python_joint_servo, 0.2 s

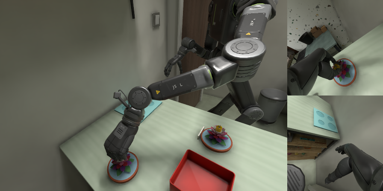R joints -3 12 -39 130 -4 -84 17, 292 -32 92, 1 0 -100, 91 42 1, 96, tips 15 -12 123, 21 106 124, 4 106 125, -13 107 122, -28 104 102. L joints 43 58 -49 54 40 -49 63, 515 638 83, 9 -2 -100, -56 -83 -3, 6, tips 16 -32 124, 15 -60 126, 7 -45 63, -10 -43 55, -22 -42 50. Torso joints 396. Base. Camera 350 896 492, 17 -83 -53, -99 -14 -10
right.servo_j([-0.051, 0.204, -0.687, 2.265, -0.062, -1.473, 0.292])
right.gripper.move(0.096)
right.move_thumb(0.015, -0.012, 0.123)
right.move_index(0.021, 0.106, 0.124)
right.move_middle(0.004, 0.106, 0.125)
right.move_ring(-0.013, 0.107, 0.122)
right.move_little(-0.028, 0.104, 0.102)
left.servo_j([0.754, 1.012, -0.856, 0.942, 0.691, -0.855, 1.098])
left.gripper.move(0.006)
left.move_thumb(0.016, -0.032, 0.124)
left.move_index(0.015, -0.060, 0.126)
left.move_middle(0.007, -0.045, 0.063)
left.move_ring(-0.010, -0.043, 0.055)
left.move_little(-0.022, -0.042, 0.050)
torso.move(0.396)
base.move(0.000, 0.000, 0.000)

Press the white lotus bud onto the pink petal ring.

right.servo_j([-0.049, 0.202, -0.688, 2.266, -0.063, -1.476, 0.291])
left.servo_j([0.751, 1.012, -0.858, 0.951, 0.685, -0.867, 1.101])
left.gripper.move(0.000)
left.move_thumb(0.016, -0.044, 0.121)
left.move_index(0.018, -0.047, 0.121)
left.move_ring(-0.010, -0.044, 0.055)
left.move_little(-0.021, -0.042, 0.050)
